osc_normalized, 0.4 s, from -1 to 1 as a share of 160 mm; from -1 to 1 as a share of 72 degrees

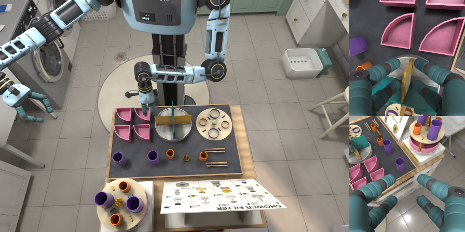R 594 -339 361, 25 66 -71, 93 -36 0, 30, tips 19 -23 131, 19 23 131, -19 23 131, -19 -23 131. L 415 -8 161, 23 6 -97, -93 -27 -24, 18, tips 19 18 131, 19 -17 131, -19 -17 131, -19 17 131. Base. Camera 886 197 1034, -47 -8 -88, -15 99 -1

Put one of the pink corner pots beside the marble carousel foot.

[0.000, 0.000, 0.000, 0.000, 0.000, 0.000, 0.47, 0.000, 0.000, 0.000, 0.000, 0.000, 0.000, 0.000, 0.000, 0.000, 0.000, 0.000, 0.000, -0.078, -0.287, -0.168, 0.031, 0.133, -0.459, 0.68, 0.000, 0.000, 0.000, 0.000, 0.000, 0.000, 0.000, 0.000, 0.000, 0.000, 0.000, 0.000, 0.000, 0.000, 0.000]
